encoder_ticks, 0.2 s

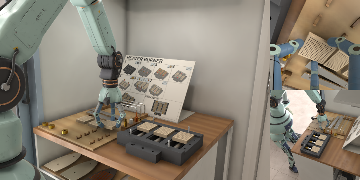R joints -8 30 112 -2 31 -85, 443 65 42, 1 0 -100, -7 100 0, 57, tips 0 -34 146, 33 18 146, -33 18 146. Torso joints 291. Base. Camera -246 -577 405, 77 59 -24, 61 -79 2
1957,2384,3322,2027,2405,1086,57,0,-34,146,33,18,146,-33,18,146,291,0,0,2048

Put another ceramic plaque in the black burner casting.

1986,2336,3326,2035,2449,1155,42,0,-30,144,20,15,143,-21,14,143,291,0,0,2048
